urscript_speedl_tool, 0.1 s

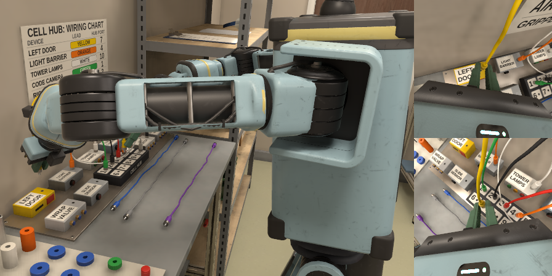R -217 432 1035, -49 77 -40, -61 2 79, 12. L -399 431 845, -48 77 41, 65 0 76, 12. Base. Camera 546, 2 36 93, 100 -6 0

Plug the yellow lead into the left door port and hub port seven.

speedl(in_tool([-0.074, -0.005, 0.095, 0.00, 0.00, 0.00]), a=5) # right
rq_move(255) # right
speedl(in_tool([-0.079, 0.008, 0.094, 0.00, 0.00, 0.00]), a=5) # left
rq_move(255) # left
set_base([0.000, 0.000, 0.00])
